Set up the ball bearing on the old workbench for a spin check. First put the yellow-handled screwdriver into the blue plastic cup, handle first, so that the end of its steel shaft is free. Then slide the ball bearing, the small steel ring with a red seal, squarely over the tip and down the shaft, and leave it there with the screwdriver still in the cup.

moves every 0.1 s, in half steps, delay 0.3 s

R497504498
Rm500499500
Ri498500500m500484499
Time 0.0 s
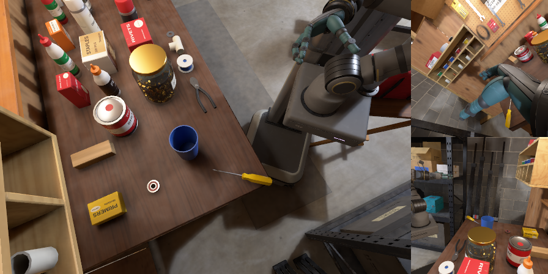C569 R554588329502498400401514498081t513490603i518589604m503590605e652609354

R498502499i496500500m500463488
Ri496500500m501453468
Ri497500500m502464463
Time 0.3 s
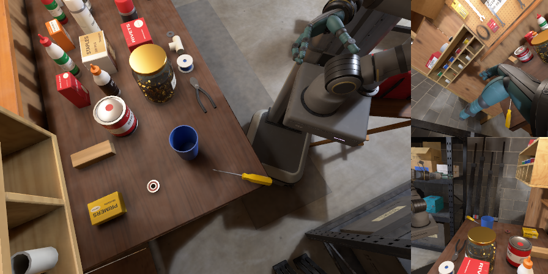C569 R553588329502497400401514498081t513490603i518589604m503589605e652609354

Rm501484473
Rm501496488
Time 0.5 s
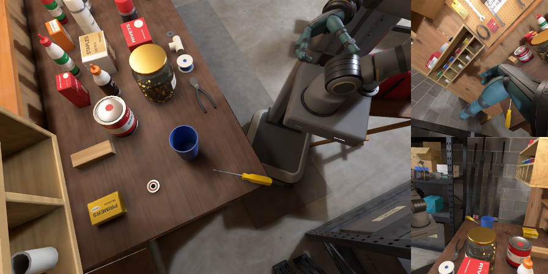C569 R554588329502497400401514498073t513490603i515589604m503562599e652609354

Rm500499494
Rm500500496
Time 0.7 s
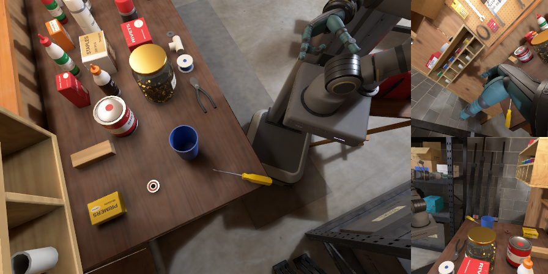C569 R554588329501497400401514498061t513490603i513589604m505538572e652609354

R495512489503496502500t500505502i500495502m500500497e493492495
R493522475507490507500t500521504i500479504m500500497e487486498
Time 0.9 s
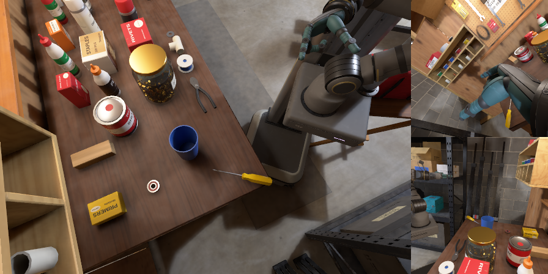C569 R554588329501497400401514498061t513490603i513589604m505537566e652609354

R488538458514482515500t500504501i500497501m500500499e478476507
R485552441521474519500t500510502i500489501m500500499e469468510
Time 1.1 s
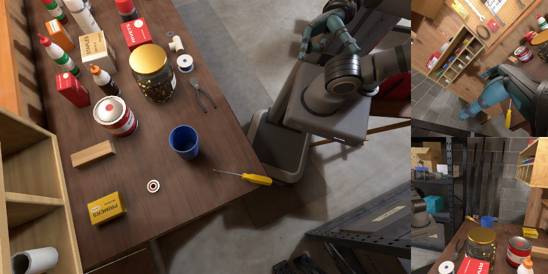C569 R554588329502497400401514498060t513490603i513589604m505537563e652609354

R483560433523470523500t501522501i501476499m500500498e461460517
R481564429525468524500t500498499i500502499m500500501e452456513
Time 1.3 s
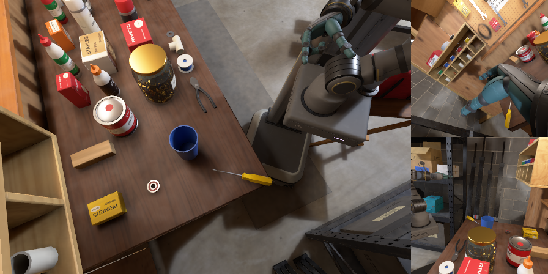C569 R553591326506501400401510494043t513501606i513576607m505537562e650607354

R480566430525468524500i500508498e446454509
R479570432525468524500t499490497i499509498e438454501
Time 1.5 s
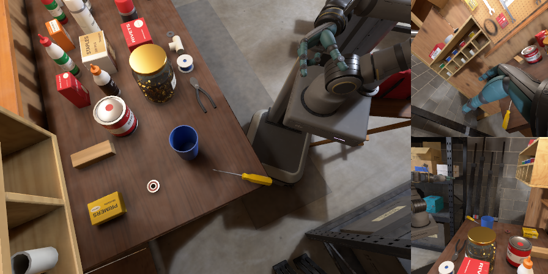C569 R552594322512507401401506488041t513502606i513575607m505537561e649606355

R478572436525468524500t500500498i500501498e433454502
R479572439525468524500t500501499i500502499e429456507
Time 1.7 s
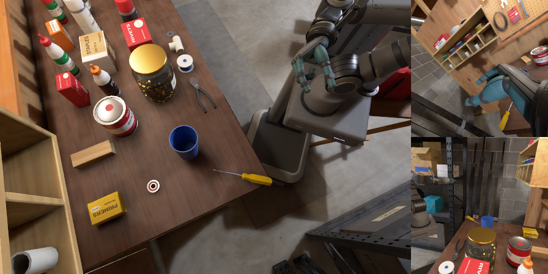C569 R551600316521515403402500479032t513508607i513569607m505536561e645602356

R478574444525468524500i500498500e426458510
R477576448525468524500t500504500i500496500e421464509
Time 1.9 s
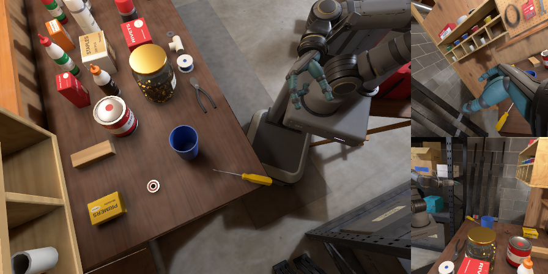C569 R550606310528524407405495470041t513501605i513574606m505537562e640598356

R475578451525468524500i500494500e418468507
R473580455525468527500i500495500e415474504
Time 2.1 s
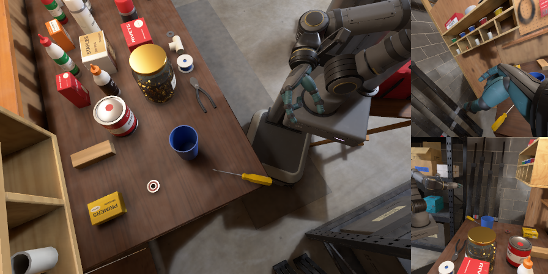C569 R548612305535533412409491460040t513503605i513575605m505537562e634594357

R471580458525468527500t500504500
R468580461526468525500i500498500
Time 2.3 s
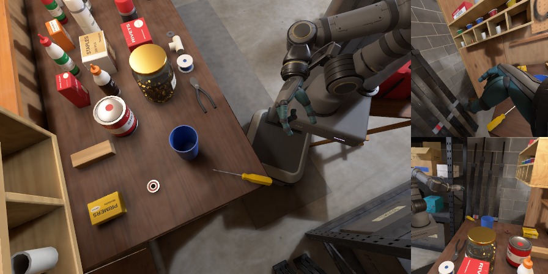C569 R546620300542544420415487448036t513505605i513571605m505537562e623589358

R466580465525468524500t500503500
R464582468525468524500t500501500i500498500
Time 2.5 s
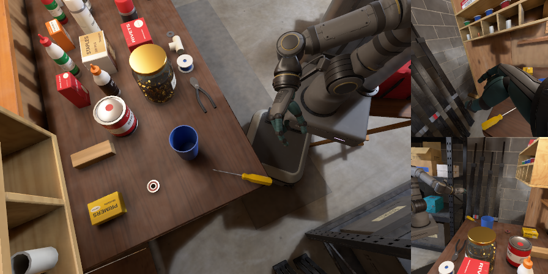C569 R544627297545553428422485439033t513507605i513568605m505537562e615587358

R462584471524470526500t501516498i501483497m500500498
R462584474524468526500t500502500i500499500m501500500
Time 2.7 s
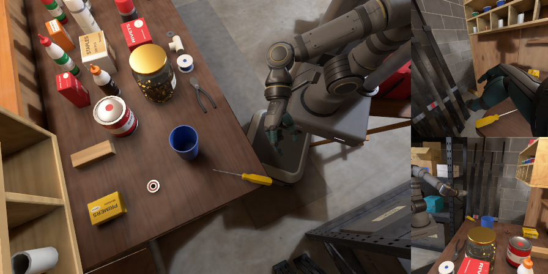C569 R542632295547559435428484433031t513509605i513568605m505537562e611586359

R458582476525470524500m500500501
R454582478526468525500t499498500i499505501m500500501
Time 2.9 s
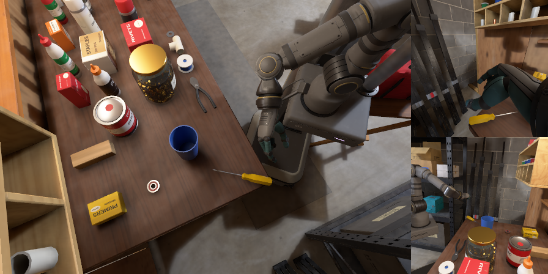C569 R539639293549567444436484425029t513510605i513566605m505537562e603586359

R451580479526470525500t500498500i500503500
R449580482525468527500i500502500
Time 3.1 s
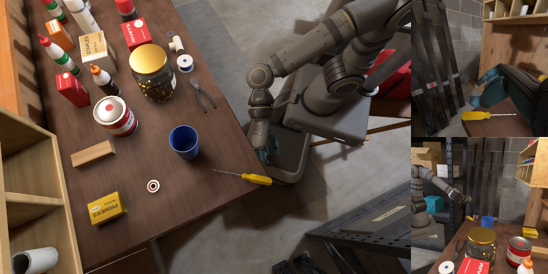C569 R536647291548574454444485418020t513516604i513561605m505537562e595586358

R447578485524470526500t500498500
R447578488524470526500
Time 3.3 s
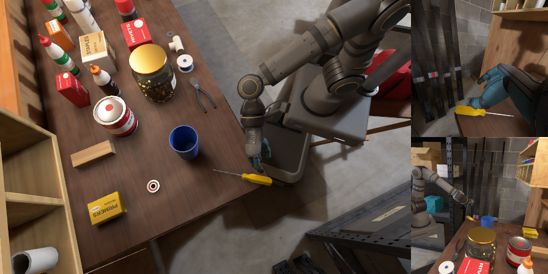C569 R532654289547581464453488412024t512514604i513565605m505537563e587588358

R454566490520474521500
R464552492516480516500
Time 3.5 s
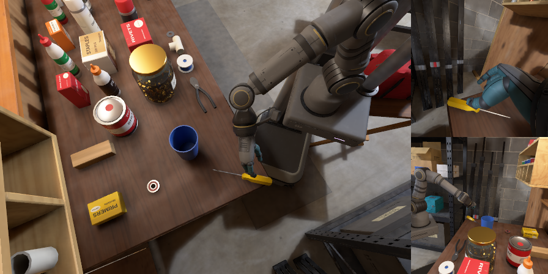C569 R526662288542588477465492407026t513513604i513566605m505537562e576592356

R476534496510488510500
R487520498505494506500
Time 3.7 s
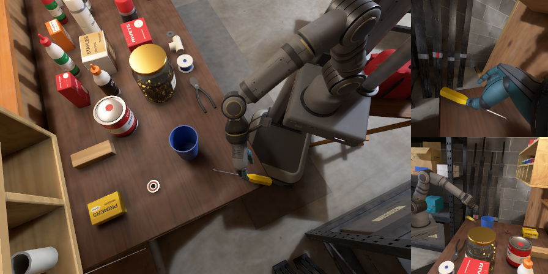C569 R522668287538592486473497404027t512512604i513567605m505537562e570595354

hold
hold
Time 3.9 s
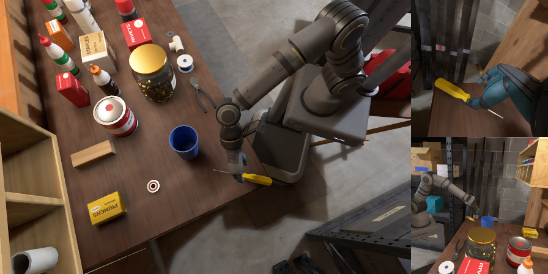C569 R520671287535593491477499403027t512512604i513567605m505537562e568596353

R500504500502500501500
hold
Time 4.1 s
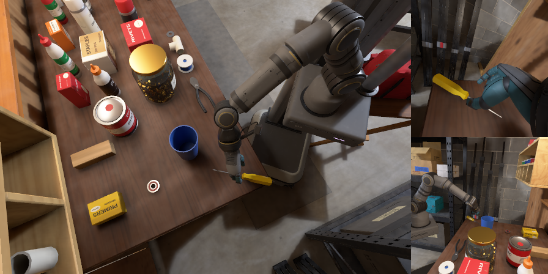C569 R518673287534594493479500402027t512512604i513567605m505537562e566597352

hold
hold
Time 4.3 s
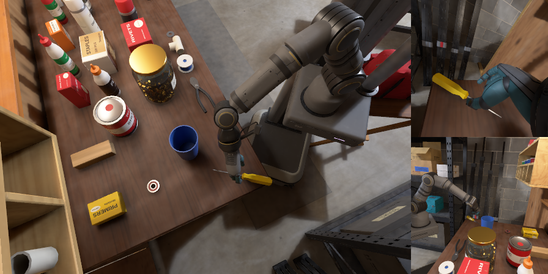C569 R518673287534594493479500402027t512512604i513567605m505537562e566597352

hold
hold
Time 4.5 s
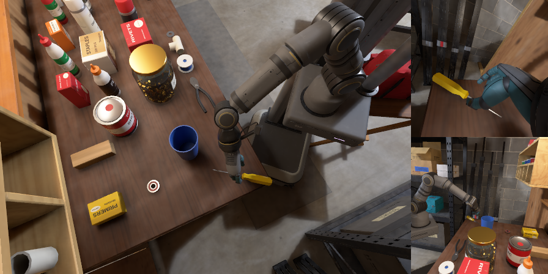C569 R518673287534594493479500402027t512512604i513567605m505537562e566597352

R499504497
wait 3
R507516497t500501500i500499500
R514530497t501509499i501493499m500500499
R521542495t500502500i500498500m500500499
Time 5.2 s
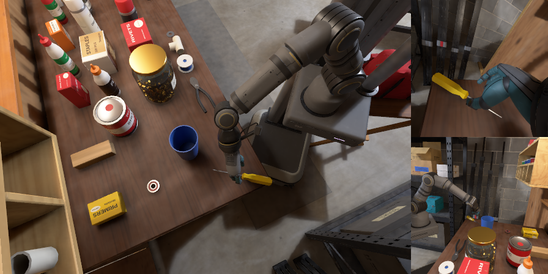C569 R518673287534594493479500402027t512512604i513567605m505537562e566597352

R521546495498500499500t501512498i501489498
R516542494t500497501i500502501m500500501
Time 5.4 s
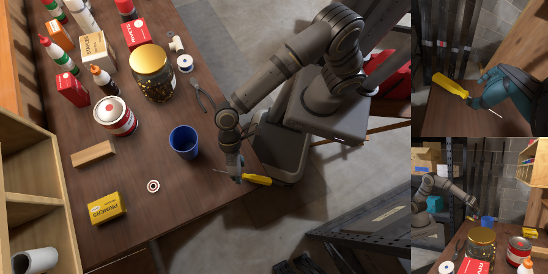C569 R519674287533594493479500402026t513513604i513566605m505537562e566597352

R512536496m500500501
R507524497i499506501
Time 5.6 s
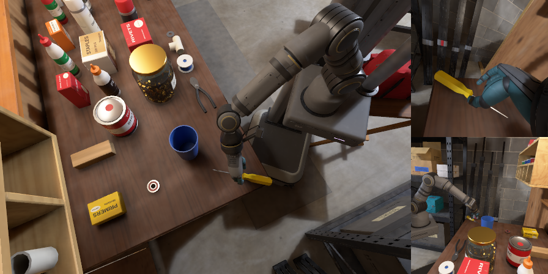C569 R521677286533594493479500402020t513517604i513563605m505537562e566598352

hold
hold
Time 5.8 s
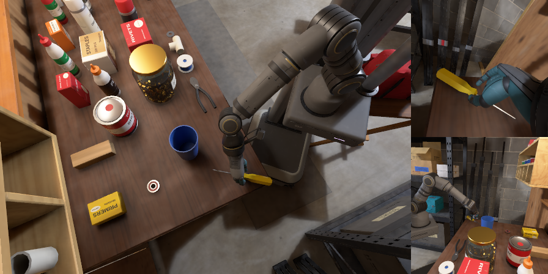C569 R522681286534594493479500402017t513519604i513561605m505536562e565598352

R500504500
hold
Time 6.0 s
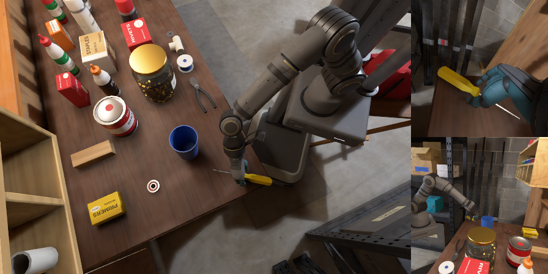C569 R523683286534594493479500402023t513515605i513564605m505537563e564599351

hold
Rt500507500i500495500
hold
Rt500507500i500495500
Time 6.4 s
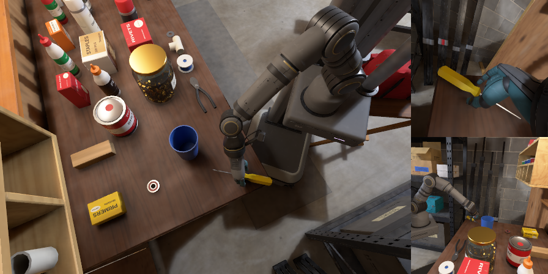C569 R523683286534594493479500402024t513514605i513565605m505537563e564599351

Rt500506500i500495500
Rt500505500i500495500
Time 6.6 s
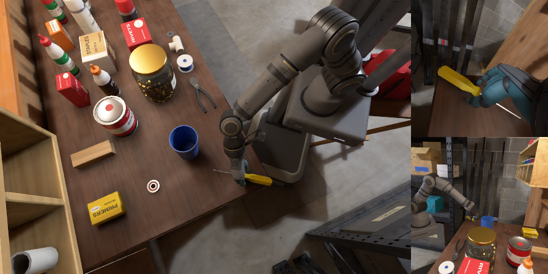C569 R523683286534594493479500402020t513517605i513563605m505537563e564599351

Rt500505500i500495500
Rt500502499i500498499
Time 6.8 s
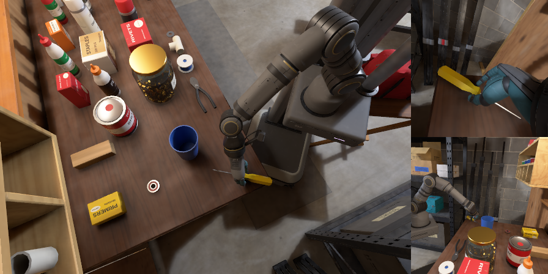C569 R523683286534594493479500402013t513522605i513559605m505537563e564599351

Rt500506498i501495499m500500499
Rt500509497i501492498m500500497
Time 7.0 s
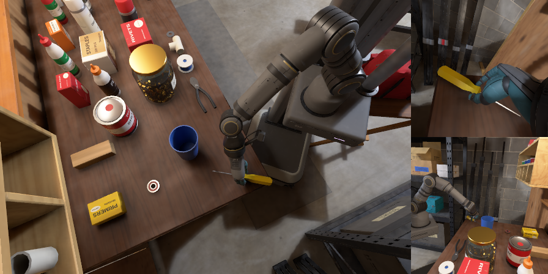C569 R523683286534594493479500402011t513523605i513557606m505537563e564599351

hold
R496494499501500506500i501491498m500500497
R487478501502500511500m500500497
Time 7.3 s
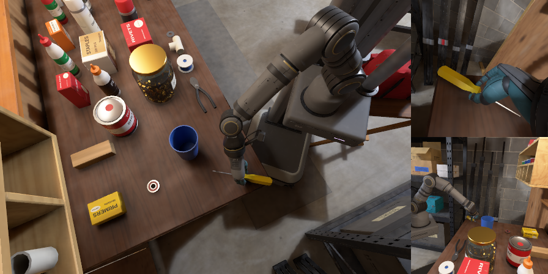C569 R523683286534594493479500402011t513524605i513557605m505537562e564599351

R486460503503500517500t501508498
R492444502505500521500i501492498m500500497
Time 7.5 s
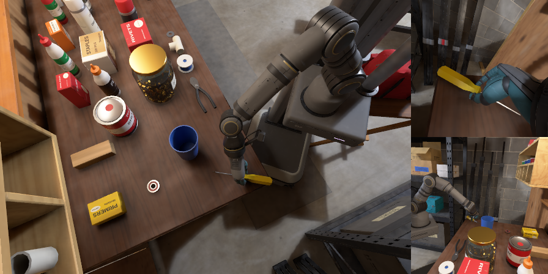C569 R523683286534594493479500402009t513525604i513557605m505537560e564599351

R506444499504500522500
R517452497505500521500
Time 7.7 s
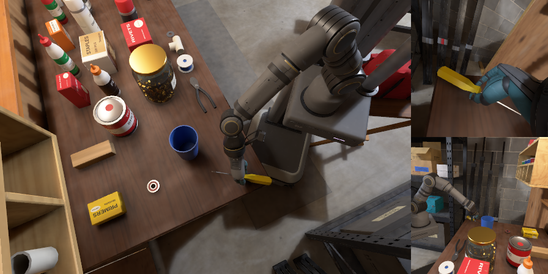C569 R522682286532595493479500402009t513525604i513557605m505537559e565598352

R518470495503500514500m500500498
R511484498
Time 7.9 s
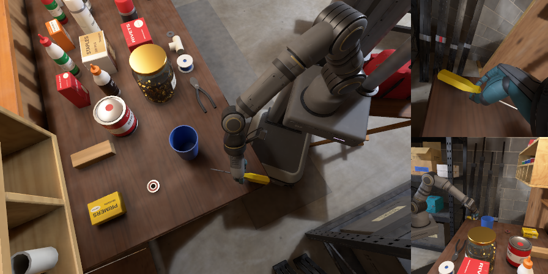C569 R521677286526596494479500402010t513525604i513557605m505537557e568596352

R504496498
Rm500501498
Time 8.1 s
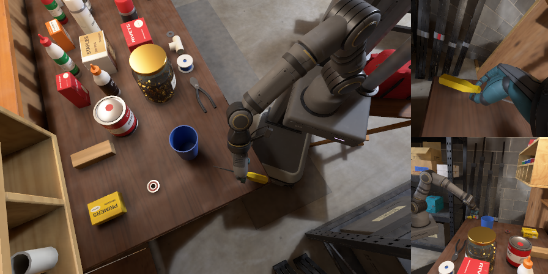C569 R522672286518598496479500402010t513525604i513557605m505537556e575592352

hold
hold
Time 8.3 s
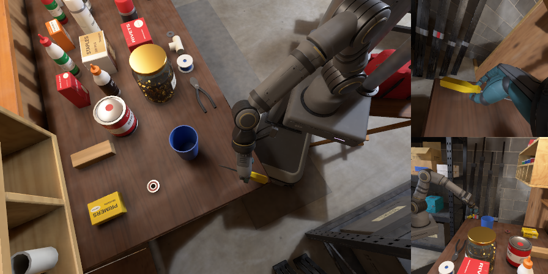C569 R523671286517599496479500402010t513525604i513557605m505537555e576592353

Rt502513496i502487496
R497500501t503518494i503482494
